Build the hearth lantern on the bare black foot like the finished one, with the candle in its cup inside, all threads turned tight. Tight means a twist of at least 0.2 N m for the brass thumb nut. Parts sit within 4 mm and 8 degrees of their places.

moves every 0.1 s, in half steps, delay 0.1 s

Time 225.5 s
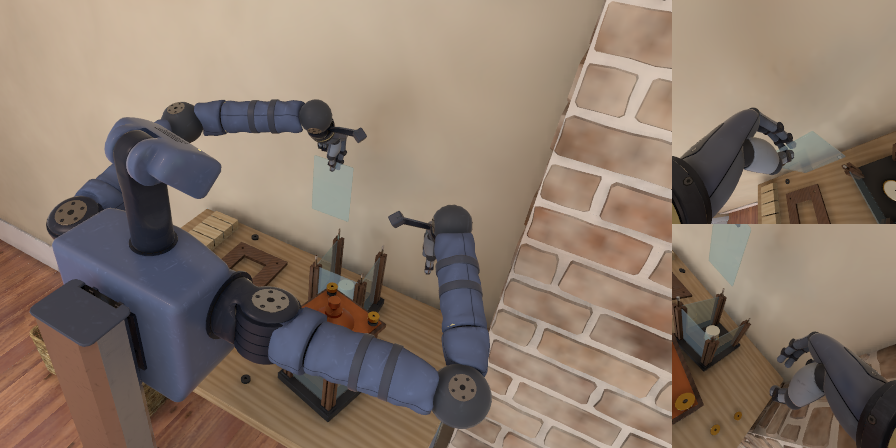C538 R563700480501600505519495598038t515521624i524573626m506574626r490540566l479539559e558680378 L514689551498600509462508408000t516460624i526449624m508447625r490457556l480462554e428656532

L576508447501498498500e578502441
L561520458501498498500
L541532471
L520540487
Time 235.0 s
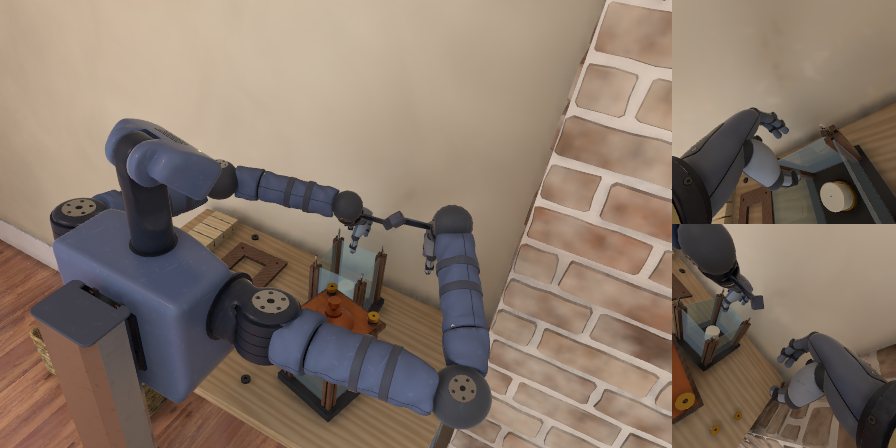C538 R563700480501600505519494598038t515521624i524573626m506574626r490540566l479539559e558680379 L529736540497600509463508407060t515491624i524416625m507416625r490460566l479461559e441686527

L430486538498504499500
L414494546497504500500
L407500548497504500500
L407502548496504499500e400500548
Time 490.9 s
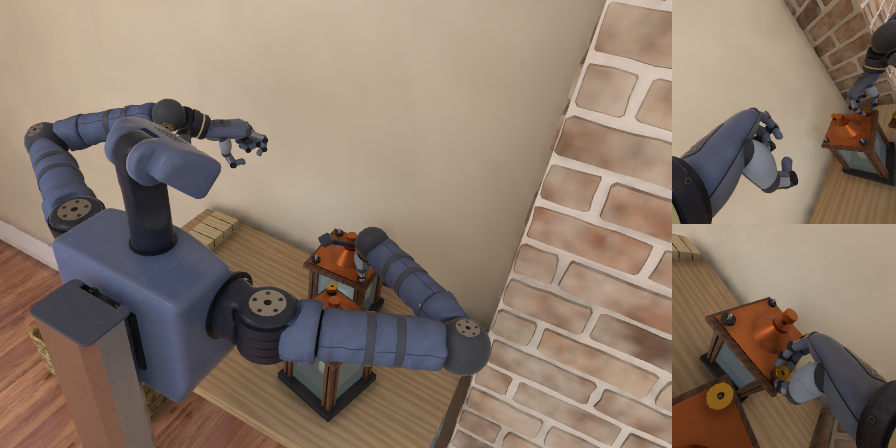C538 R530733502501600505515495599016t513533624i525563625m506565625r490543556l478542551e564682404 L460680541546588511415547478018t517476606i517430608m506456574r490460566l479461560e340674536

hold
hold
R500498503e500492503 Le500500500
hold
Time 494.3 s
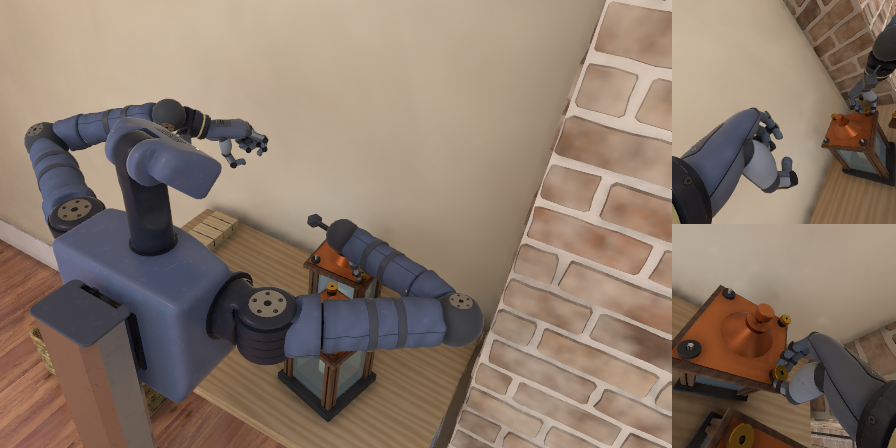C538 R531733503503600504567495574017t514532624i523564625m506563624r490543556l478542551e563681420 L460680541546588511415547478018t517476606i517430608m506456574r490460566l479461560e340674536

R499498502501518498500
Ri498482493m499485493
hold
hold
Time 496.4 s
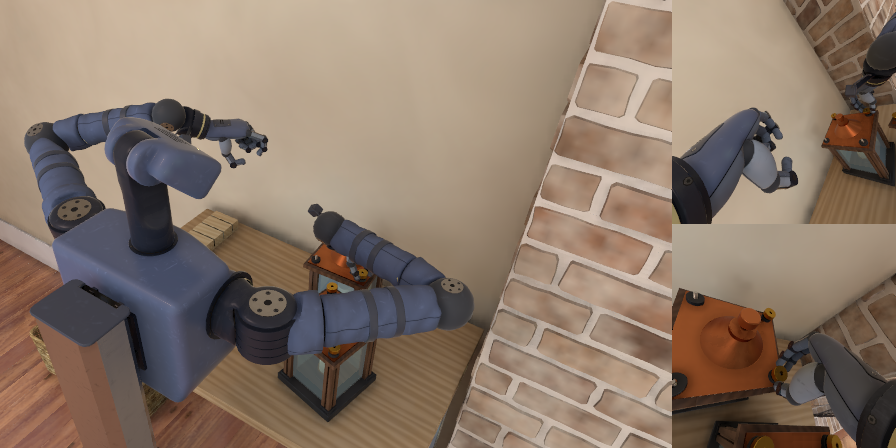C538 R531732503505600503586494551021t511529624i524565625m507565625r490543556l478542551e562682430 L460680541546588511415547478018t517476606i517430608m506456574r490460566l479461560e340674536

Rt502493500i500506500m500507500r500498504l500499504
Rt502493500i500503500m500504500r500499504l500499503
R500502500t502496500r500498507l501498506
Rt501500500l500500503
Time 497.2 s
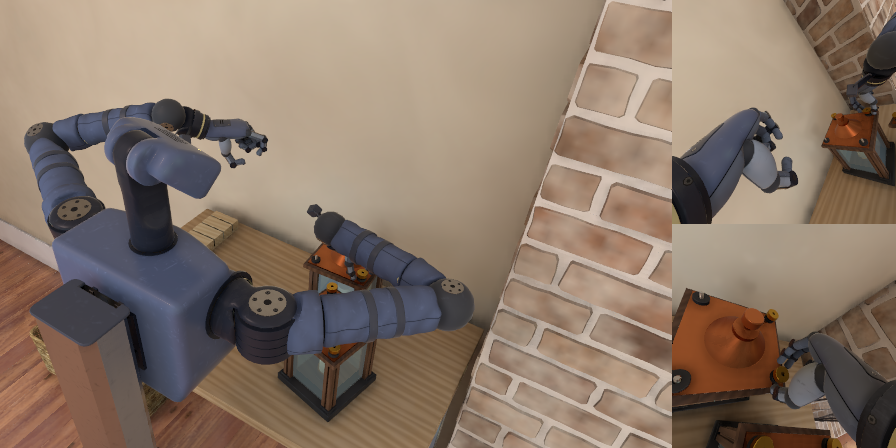C538 R530732503504600503582494558033t515523624i524571625m507571625r490541564l478540557e562682427 L459680541546588511415547478018t517476606i517430608m506456574r490460566l479461560e340674536

R502498497499402502500r500500502l501500501
R502498497502404501500e502490407 Le500500500
R503500500502412501500
R502498501502418501500l500499501
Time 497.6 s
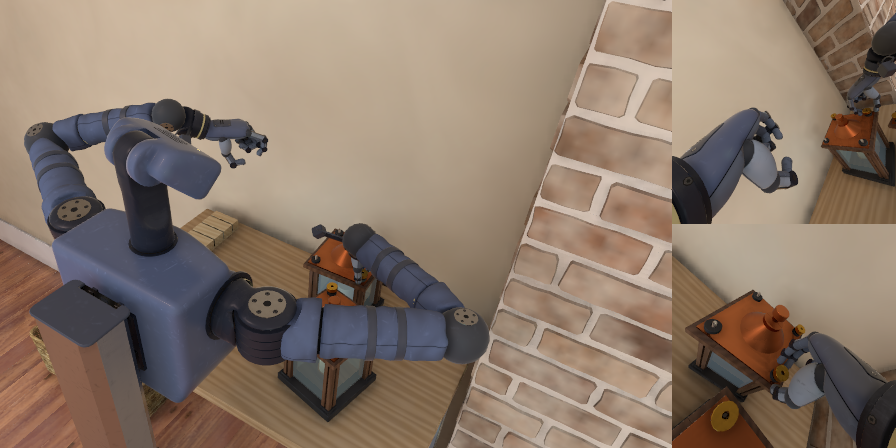C538 R531733502501600504521496598033t515523624i524571625m507571625r490541566l479540559e564680405 L460680541546588511415547478018t517476606i517430608m506456574r490460566l479461560e340674536

R503498502502426501500
R504498501503444500500
R502498501503470500500
hold
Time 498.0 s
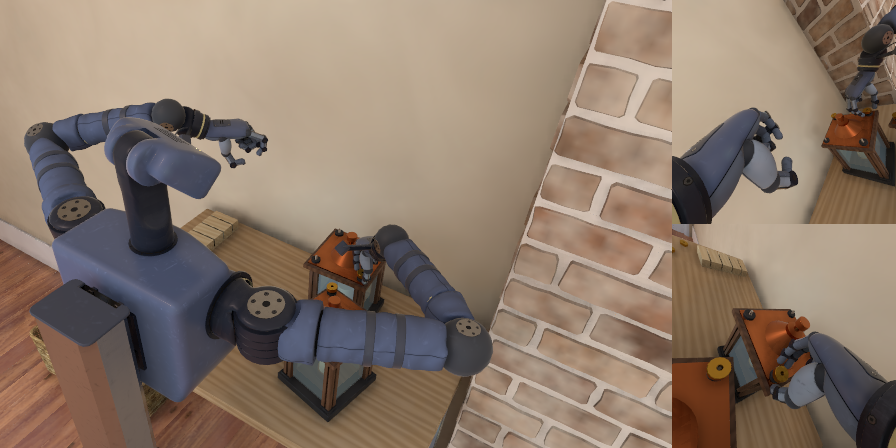C538 R531733503499600505476495597033t515523624i524571625m507571625r490540566l478539560e564680402 L460680541546588511415547478018t517476606i517430608m506456574r490460566l479461560e340674536

hold
hold
hold
hold
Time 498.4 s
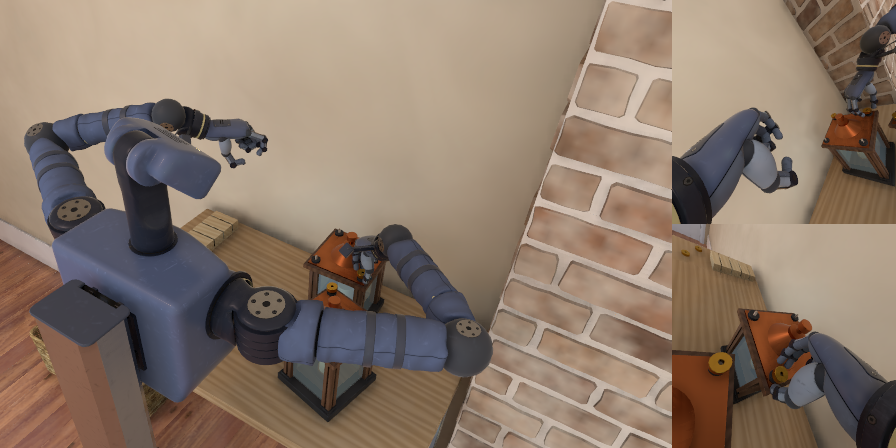C538 R531732503499600505472495596033t515523624i524571625m507571625r490540566l478539560e564680402 L460680541546588511415547478018t517476606i517430608m506456574r490460566l479461560e340674536

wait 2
Rt500502500i500498500m500498500
Rt500505500i500496500m500495500
Ri500496500
Rt500504500i500496500m500495500
Rt500504500i500496500m500495500
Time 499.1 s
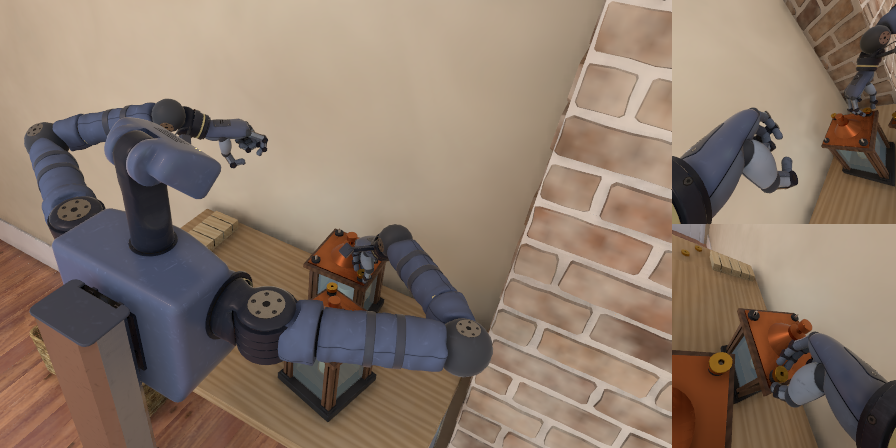C538 R531732503499600505472495596025t515527624i524567625m507567625r490540566l478539560e564680402 L460680541546588511415547478018t517476606i517430608m506456574r490460566l479461560e340674536

Rt500504500i500496500m500495500
Rt500499500i500495500m500501500
R500502497t501509498i499496499m499495498r500500499l501500499
Rt502523492i498490497m499489495r500500497l501501498
Rt503530488i498488495m499485493l501500497
Rt502524491i499489496m500487495r500500497l501500497
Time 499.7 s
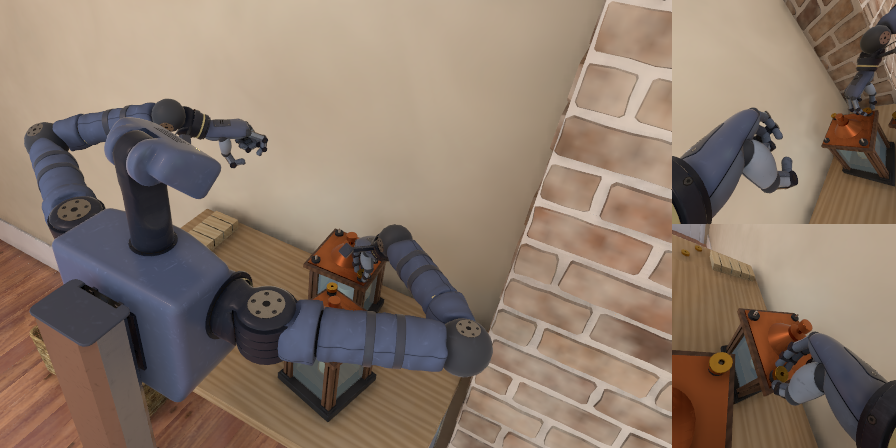C538 R531733503499600505472495596018t515531624i523563625m506564625r490540565l479539558e564680402 L459680541546588511415547478018t517476606i517430608m506456574r490460566l479461560e340674536

R500500500500516500500i499488496m500486495r500500497l501500498
R499500502500534500500i498488496r500500497l501500498
R500500500500528500500r500500497l500500498
R500500500502512501500e500492497
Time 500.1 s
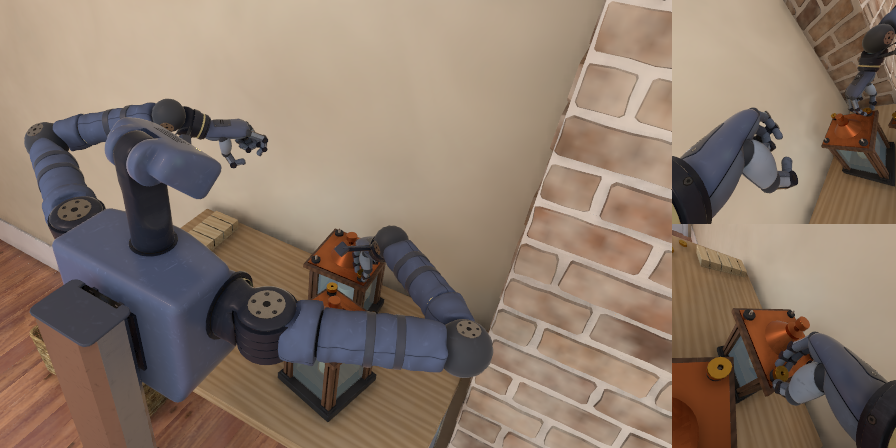C538 R531733503500600505487495599017t513531624i524562625m507564625r490540561l479539555e564680402 L459680541546588511415547478018t517476606i517430608m506456574r490460566l479461560e340674536

Rt506527490i497487496m499484493r500501497l500500498
Rt508530487i497486495m499482492l500501498
Rt508534485i497484494m499481491r500501497
Rl500501499
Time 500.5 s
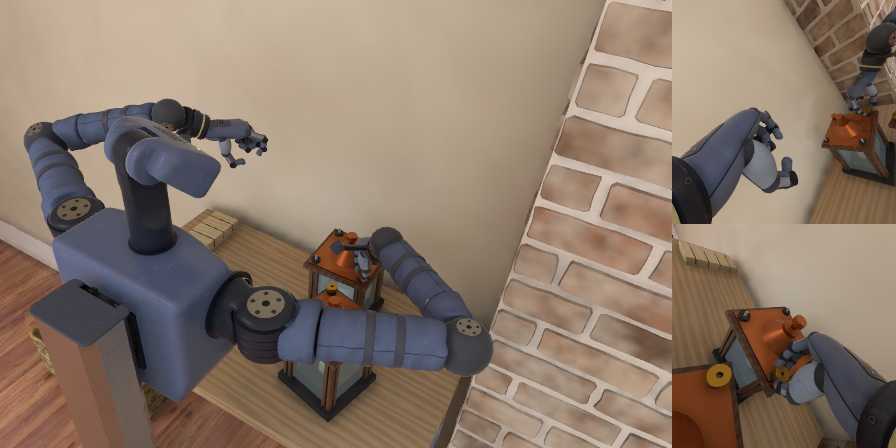C538 R531733503499600506489494599017t513531624i524562625m507564625r490541558l479540552e564679402 L459680541546588511415547478018t517476606i517430608m506456574r490460566l479461560e340674536

Rt508533485r500501498l500501499
R500500500498514499500t509533485
R500500500498530499500
R500500500500526500500r499501499l500501499
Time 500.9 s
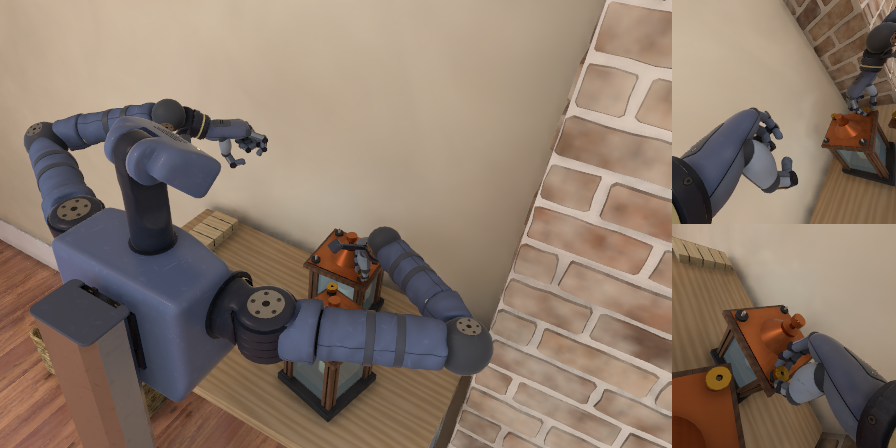C538 R531733503500600505496495600017t512532624i525562625m508564625r490542556l478541551e564679402 L459680541546588511415547478018t517476606i517430608m506456574r490460566l479461560e340674536

hold
R503500500500504500500t512534485
hold
hold
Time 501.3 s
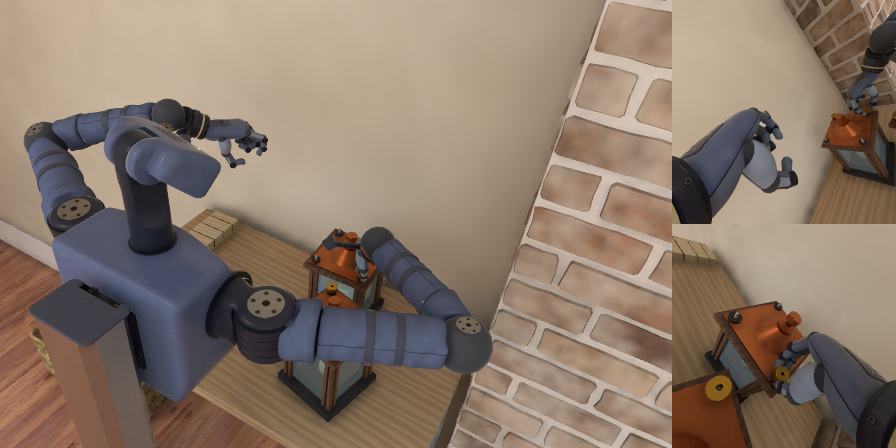C538 R530733503500600506504494600017t511532624i525562625m508564625r490543556l478542551e564679403 L459680541546588511415547478018t517476606i517430608m506456574r490460566l479461560e340674536

R501500498500512500500t514534484m497480490
R501500498500522500500
R500500500500518500500
Rt515534484i496483493m500482491
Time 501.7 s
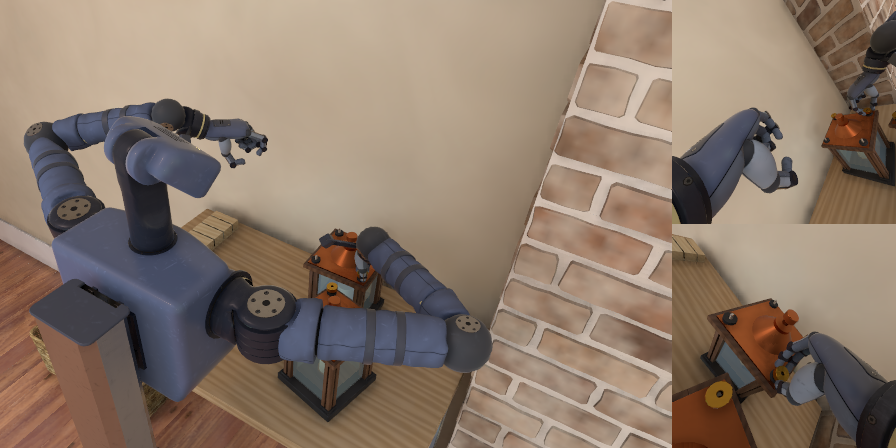C538 R531733503501600506514494599016t511532623i525562625m504563625r490543556l478542551e564679404 L460680541546588511415547478018t517476606i517430608m506456574r490460566l479461560e340674536

R500500500
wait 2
R500500500499514502500
R500500500499522502500t516534484i496482493m501483492
R500500500500516500500
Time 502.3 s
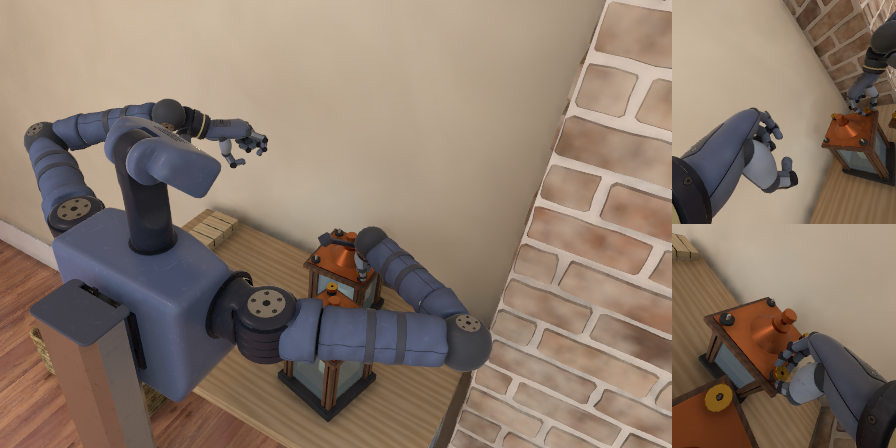C538 R531733503501600505518495598015t511532623i525562625m504563625r490543556l478542551e564679405 L460680541546588511415547478018t517476606i517430608m506456574r490460566l479461560e340674536

hold
Rt517534483i495481492
R494500501500502500500
Ri495479491m501487493
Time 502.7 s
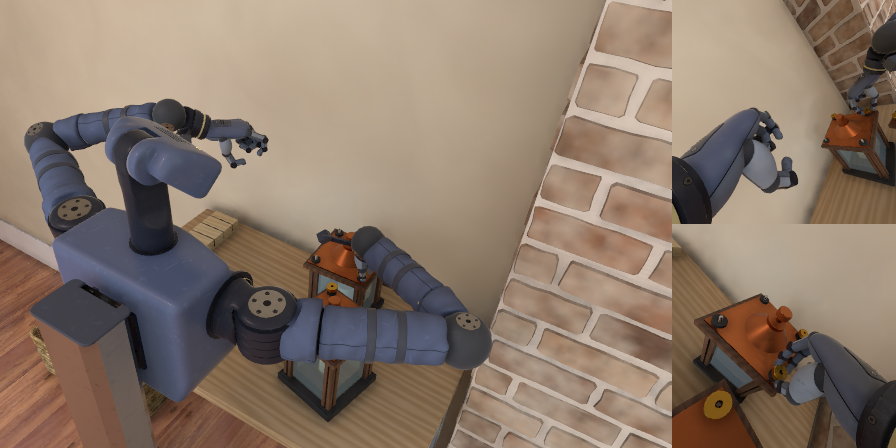C538 R531733503501600505525495597014t513532623i525563625m504560624r490543556l478542551e564680406 L460680541546588511415547478018t517476606i517430608m506456574r490460566l479461560e340674536

hold
hold
Lt500502504i500497506m499500505
Lt501511514i501486515m499495523
Lt502524517i502473516m498472544
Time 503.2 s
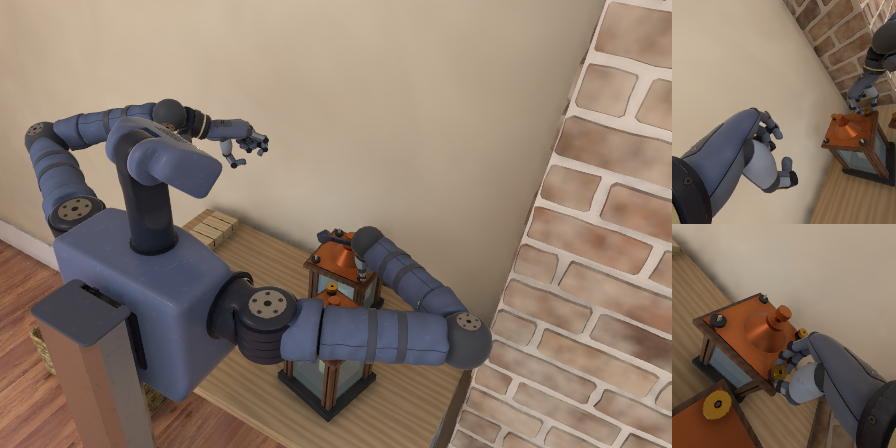C538 R532733503501600505526495597014t513532623i525564625m506560624r490543556l478542551e564680406 L460680541546588511415547478019t517476607i517429609m506456575r490460566l479461560e340674536

Lt498532512i506473510m498446544
Lt498525504i506480502m498447527
Rt516534483i495478490m500488494 Lt498512500m503465507
Lt499505499m503484500
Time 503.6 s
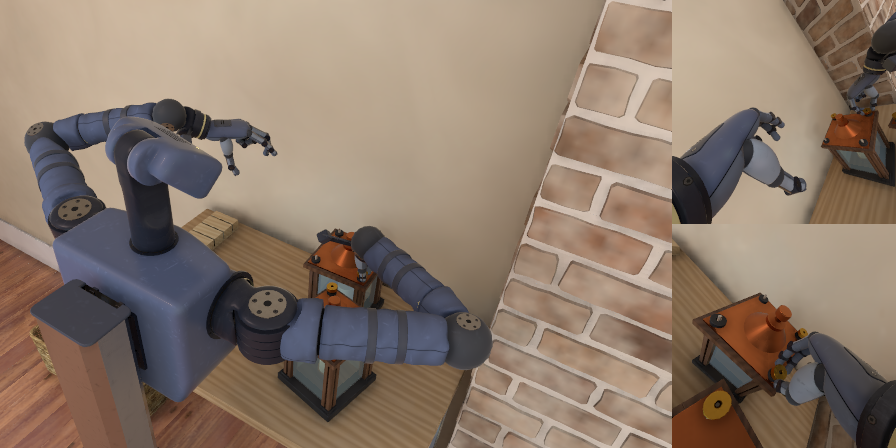C538 R532733503501600505526495597014t513532623i525564625m506560624r490543556l478542551e564680406 L460680541546588511415547478089t516508624i522398625m504410625r490460566l479461560e340674536

Li501499500
hold
Rt513526489i497483494m500491496 Lt500492501i500504501m500505500
Rt505509498i499494499m500497499 Lt500488501i500512501m500512500
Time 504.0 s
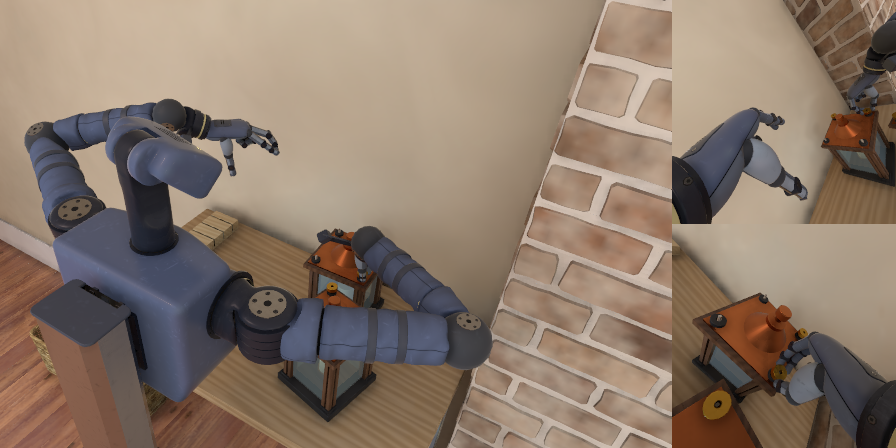C538 R532733503501600505525495597015t514532623i523564625m506560624r490543556l478542551e564680406 L460680541546588511415547478096t515512623i524395625m506394625r490460566l479461560e340674536

Rt500499500i500501500m500501500 Lt500487501i500511500m500512500
Rt500498500i500502500m500502500 Lt500487500i500508499m500512500
Rt501497500i500503500m500503500 Lt500487500i500508499m500512500
Rt502497500i500504500m500504500 Lt500487500i500512500m500512500
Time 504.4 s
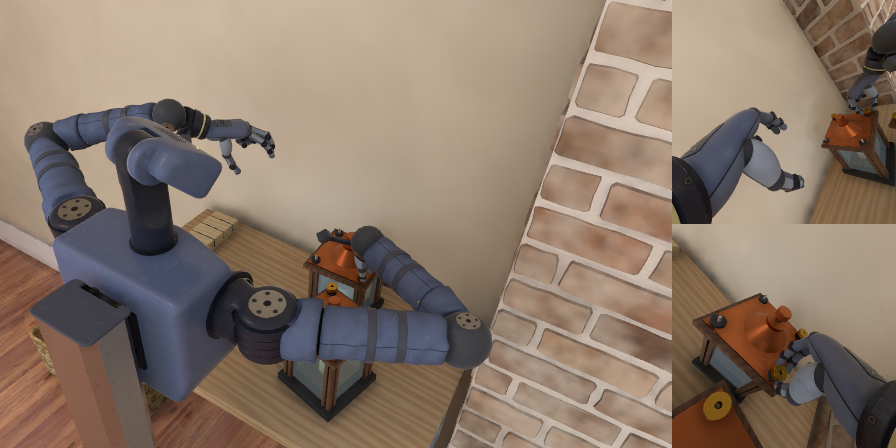C538 R531733503501600505526495596020t512529624i523567625m505562624r490543556l478542551e564680406 L460680541546588511415547478072t515496624i523408625m506409625r490460566l479461560e340674536

Rt503491500i500508500m501509500r500500503l501498504 Lt500487500i500512500m500512500
Rt503491500i500505500m501510500r500499503l500499503 Lt500496500i500512500m500507500
Rt501494501i500502500m501507501r500498507l501498506 Lt500498500i500505500m500505500
Rt500499501m500502501r500499503 Lt500498500i500504500m500504500
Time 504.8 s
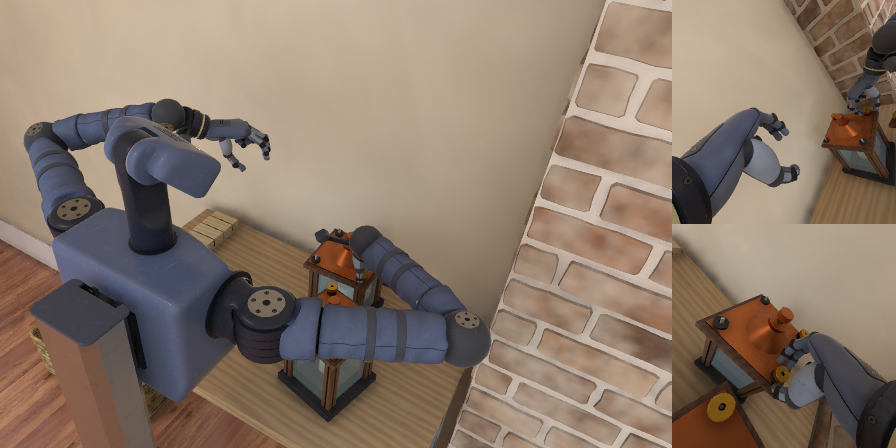C538 R530733503501600505526495597035t515522624i523573625m506571624r490542558l478540553e564680407 L459680541546588511415547478047t515483624i523421625m506422625r490460566l479461560e340674536

Rl500500503
Rr500500502l500500502 Lt500498500i500502500
R500498500r500501503 L497502500t500494499i500504499m500504499r500500498l500499498
R501494498r500500502 L492510501499498502500t500499500i500501500m500501500r499500500l501500500
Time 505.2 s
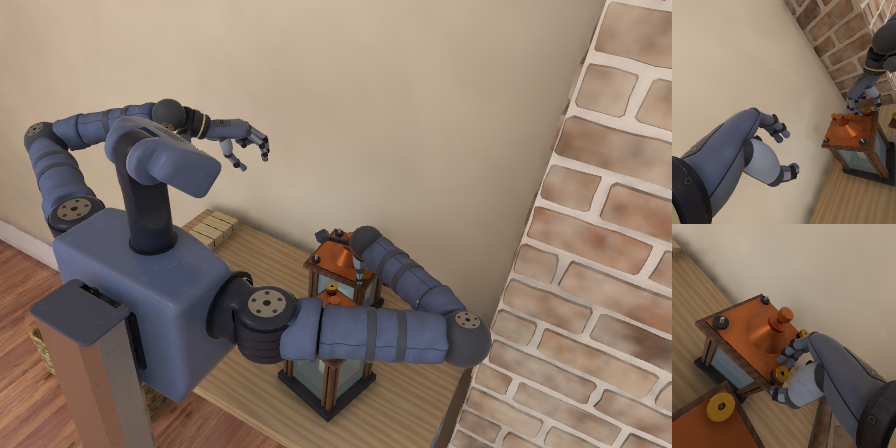C538 R531733503501600505526495597037t515521625i523572625m506573625r490541562l478540557e564680407 L460680541546588511415547478041t515482624i523425625m506426625r490460566l479461560e340674536

R504486498r500500502l501500501 L486520502498498503500i500499500m500499500r500500501
R512474491l501500501 L472540504498496506500l500500501
R522460484500498500500 L460560507497494508500
R537448473r500499501 L447574511497494508500
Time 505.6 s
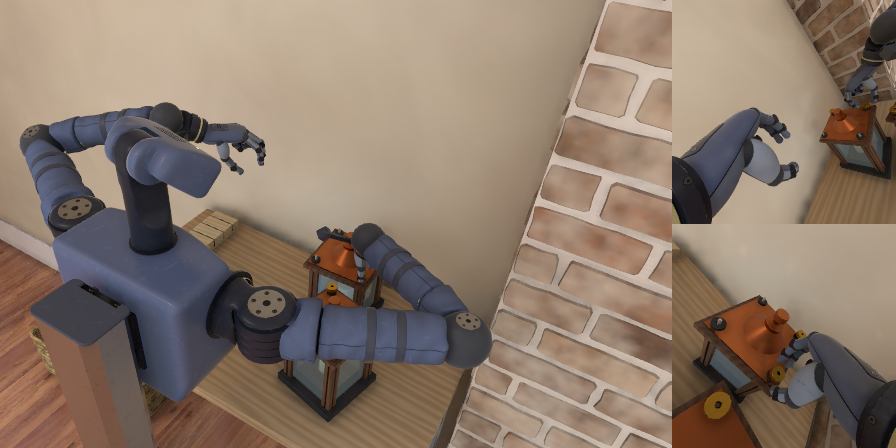C538 R533729502501600505526495597037t515521625i523572625m506573625r490541565l479539559e564678403 L455687542543590511414544475040t515481624i523426625m506426625r490460566l479461560e334677533

R552442464500496500500 L440584510496494509500
R563440455500496500500 L437588511496492512500
R570440450500496500500 L439588512496492512500
R572442449500496500500 L442588512494492511500
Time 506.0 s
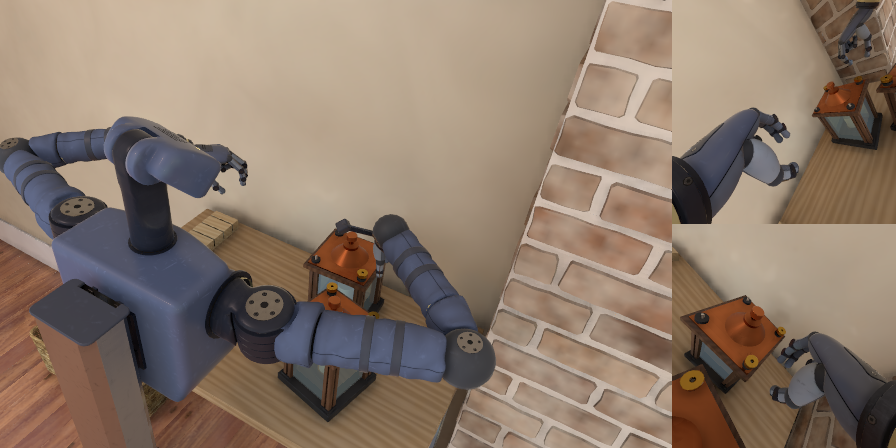C538 R542718495501600505523495597037t515521625i523572625m506573625r490540566l479539559e562677392 L443703545537592511412538470040t515481624i523425625m506425625r490460566l478461560e326680525

R570442452500496500500 L440590513494492511500
R564446458498496499500 L439590512496492512500
R555454463498496499500 L438590514496492512500
R537468473 L439590512496494512500
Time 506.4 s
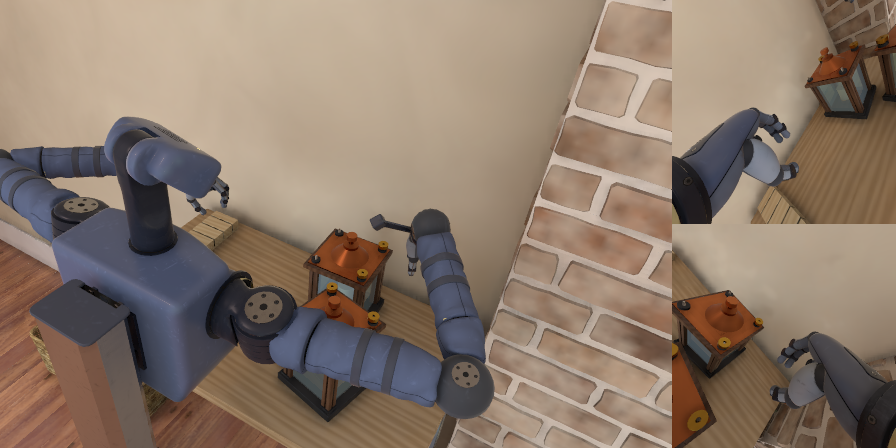C538 R559704483501600505520495598037t515521625i523572625m506573625r490540566l479539559e558677379 L428726547527596509412528463040t515481624i523425625m506425625r490460566l478461560e316681513

R523482482500498500500 L440588513494494511500
R512492494 L440588513496492509500
L438590514497492510500
R499500502 L438590514496492512500
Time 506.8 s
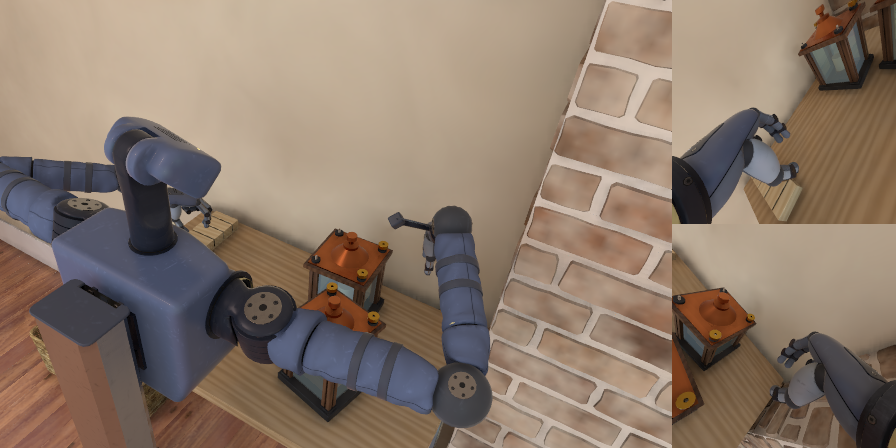C538 R563700480501600506518494598037t515521625i523572625m506573625r490540566l479539559e557677377 L415745550519598507412521458040t515481624i523425625m506425625r490460566l478461560e313680508

L440588513496492512500
L440588513496492512500
L442588512494492511500
L446580510496494509500
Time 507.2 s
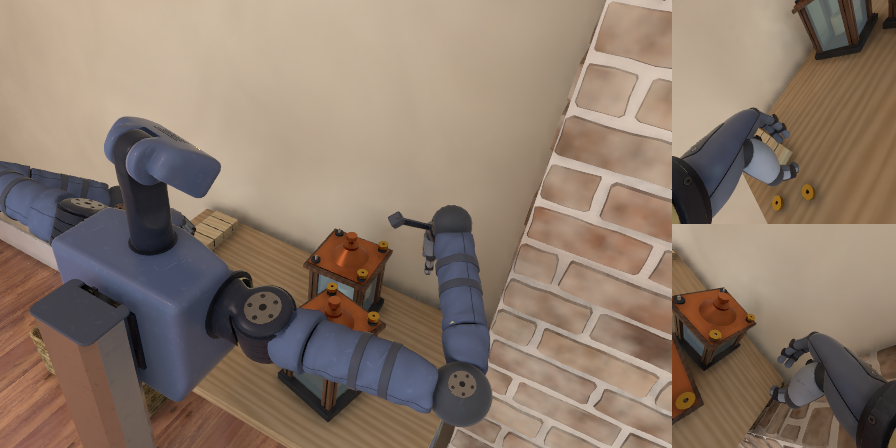C538 R563700480501600505518495598037t515521625i523572625m506573625r490540566l479539559e557677377 L403763553511599505413512452040t515481624i523425625m506425625r490460566l478461560e313681508

R500500500 L453568510498494509500
L467548508498496506500
L479528505499498504500
L489512502
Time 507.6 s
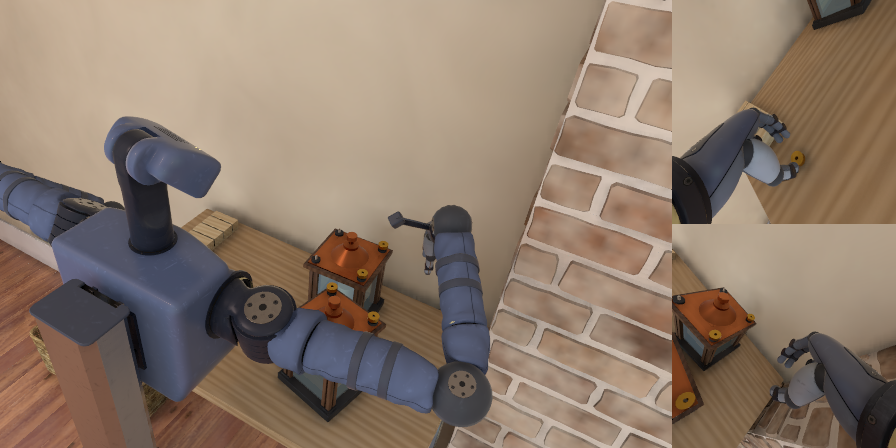C538 R563700480501600505518495598037t515521625i523572625m506573625r490540566l479539559e557677377 L393778555506600503414506449040t515481624i523425625m506425625r490460566l478461560e314683510

L497502500
hold
hold
hold
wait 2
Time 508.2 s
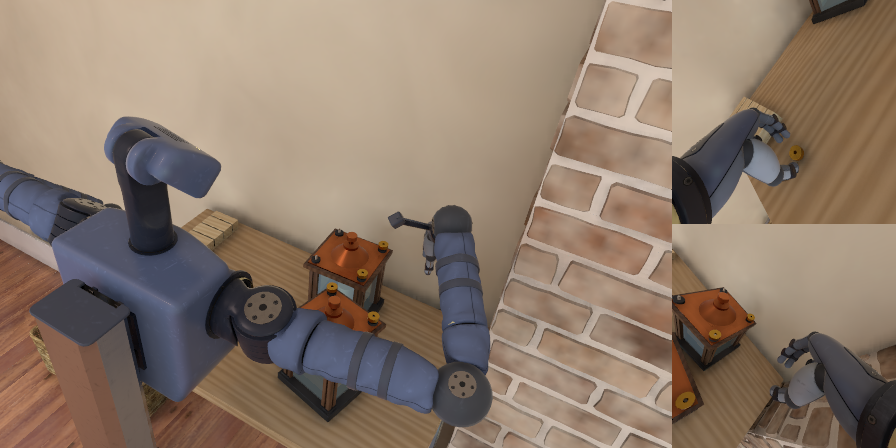C538 R563700480501600505518495598037t515521625i523572625m506573625r490540566l479539559e557677377 L391779555504600503415505448040t515481624i523425625m506425625r490460566l478461560e314683511

L502504501
L503510500
L503518500498500499500
L503522500
L501522498
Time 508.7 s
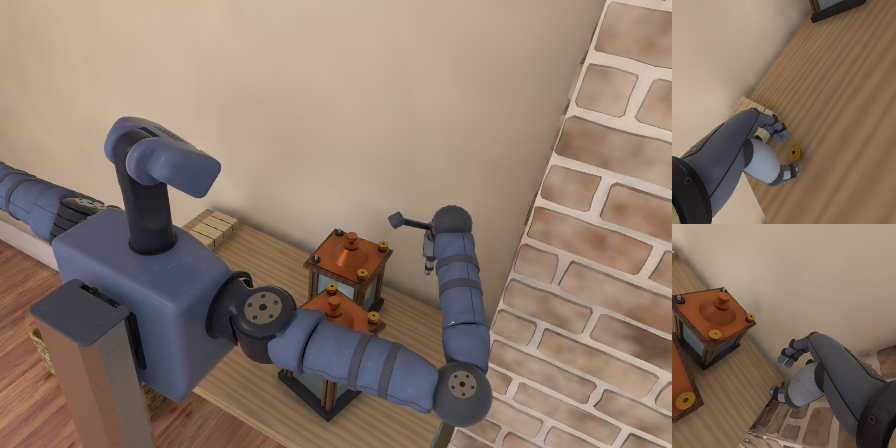C538 R563700480501600505518495598037t515521625i523572625m506573625r490540566l479539559e557677377 L392781555505600503415505448040t515481624i523425625m506425625r490460566l478461560e315684512

L498522499
L498518499
L500512500
hold
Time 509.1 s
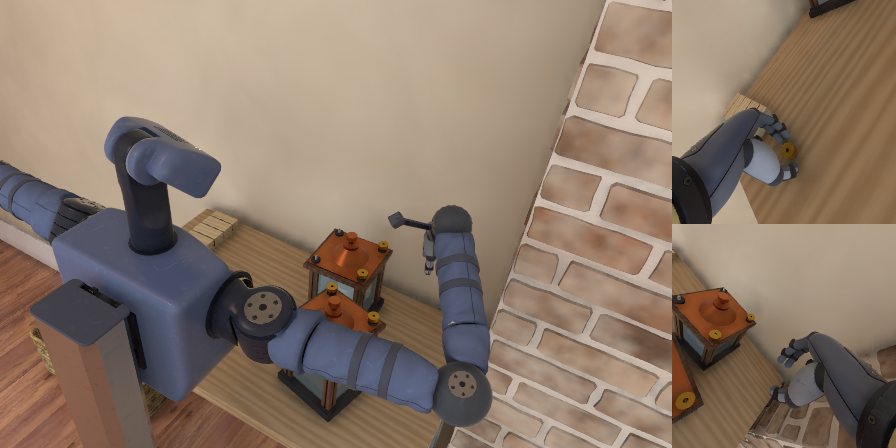C538 R563700480501600505518495598037t515521625i523572625m506573625r490540566l479539559e557677377 L392786555505600502415505448040t515481624i523425625m506425625r490460566l478461560e316686514

L500502500
hold
hold
Lt500495500i500504500m500504500
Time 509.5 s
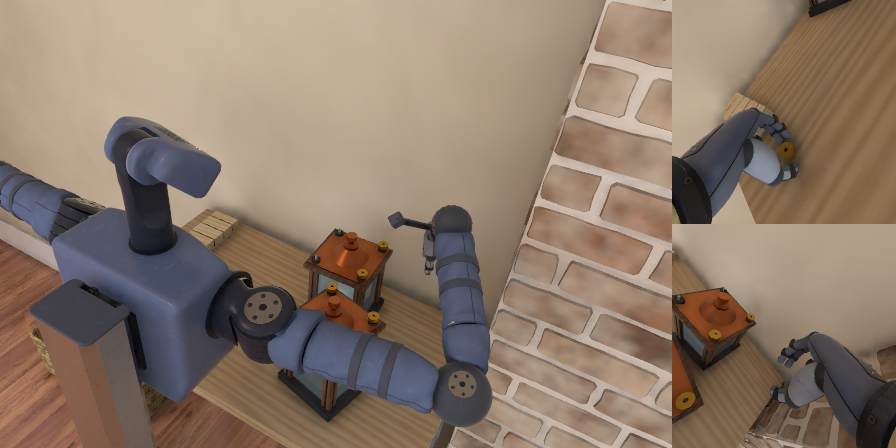C538 R563700480501600505518495598037t515521625i523572625m506573625r490540566l479539559e557677377 L392787555505600502415505448040t515481624i523425625m506425625r490460566l478461560e317686514

Lm500505500
Lt500495500i500504500m500505500
Lt500496500i500504500m500505500
Lt500496500i500504500m500505500
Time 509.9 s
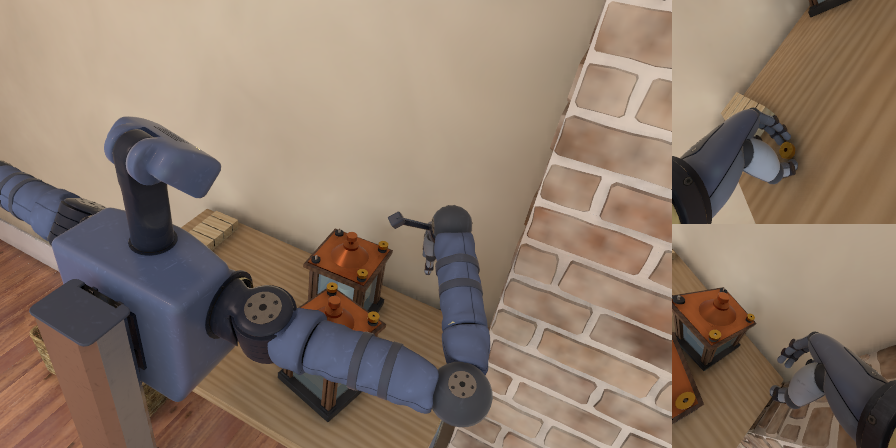C538 R563700480501600505518495598037t515521625i523572625m506573625r490540566l479539559e557677377 L392787555505600502415505448031t515476624i523430625m506430625r490460566l478461560e317686514

Lt500496500i500504500m500505500
Lt500496500i500504500m500505500
Lt499496500i500504500m500505500
Lt499500500i500504500m500501500
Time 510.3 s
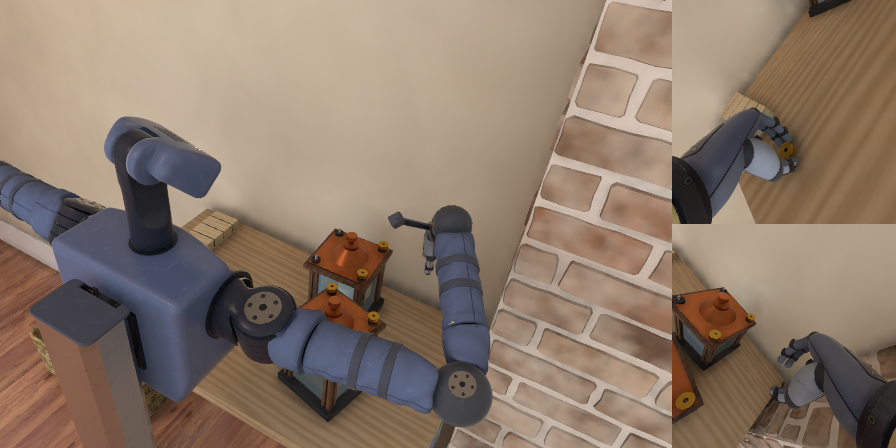C538 R563700480501600505518495598037t515521625i523572625m506573625r490540566l479539559e557677377 L392787555505600502415505448022t516472625i523435625m506436626r490460566l478461560e317686514

Li500505500m500499500
Lt500494498i500501499m500503498
Lt502485496i500504498m500507497r500500497l501500498
L499498502t502483495i499504498m500508497
